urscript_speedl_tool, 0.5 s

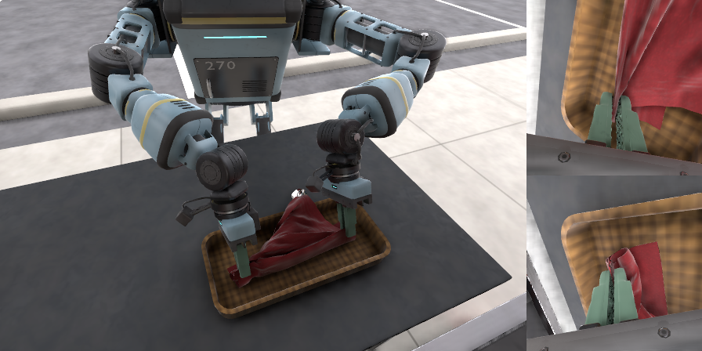R -28 501 229, 17 85 -50, -35 53 78, 3. L 198 501 322, 18 85 -50, -34 53 78, 7. Base. Camera 552, 1 72 69, 100 -2 0

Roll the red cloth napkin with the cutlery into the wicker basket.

speedl(in_tool([-0.002, 0.078, -0.004, 0.00, 0.00, 0.00]), a=5) # right
rq_move(255) # right
speedl(in_tool([-0.001, 0.075, -0.004, 0.00, 0.00, 0.00]), a=5) # left
rq_move(238) # left
set_base([0.000, 0.000, 0.000])
